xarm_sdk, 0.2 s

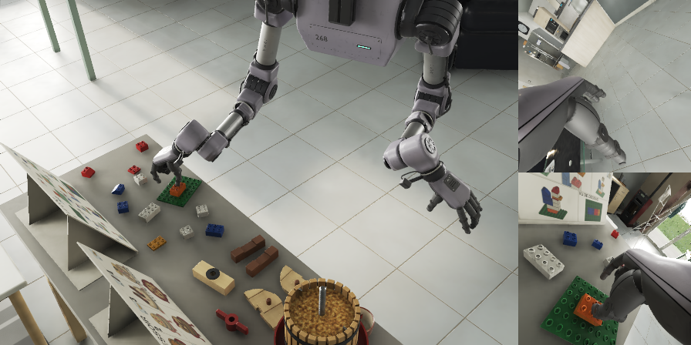R 370 -456 44, 2 -1 -100, 13 -99 1, 30, tips 15 15 124, 23 78 125, 5 43 74, -11 40 66, -27 38 59. L 204 377 110, -18 7 -98, -23 -97 -3, 96, tips 15 12 123, 26 -105 124, 5 -106 125, -16 -106 122, -40 -102 103. Base. Camera 1364 515 1212, -64 -41 -65, -50 87 -5
right.set_servo_cartesian([370.3, -456.4, 44.0, 179.5, -1.0, 7.3])
right.set_gripper_position(267)
right.move_thumb(14.6, 15.5, 123.9)
right.move_index(23.3, 78.0, 125.2)
right.move_middle(5.0, 43.2, 74.2)
right.move_ring(-11.3, 39.8, 65.9)
right.move_little(-27.1, 37.7, 59.2)
left.set_servo_cartesian([204.4, 377.2, 109.9, -178.4, 11.1, -13.3])
left.set_gripper_position(850)
left.move_thumb(15.0, 12.0, 123.1)
left.move_index(25.9, -105.4, 124.4)
left.move_middle(5.0, -106.2, 125.3)
left.move_ring(-16.1, -106.4, 121.7)
left.move_little(-39.7, -102.0, 103.2)
base.move(0.0, 0.0, 0.0)

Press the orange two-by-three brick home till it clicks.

right.set_servo_cartesian([369.2, -456.0, 50.0, 178.0, -1.0, 6.9])
right.set_gripper_position(92)
right.move_thumb(16.0, 31.2, 121.9)
right.move_index(21.8, 61.8, 122.7)
right.move_middle(5.0, 43.2, 71.2)
right.move_ring(-11.3, 39.8, 62.9)
right.move_little(-27.1, 37.7, 57.2)
left.set_servo_cartesian([203.1, 379.0, 111.2, -178.3, 11.2, -13.3])
base.move(0.0, 0.1, 0.0)
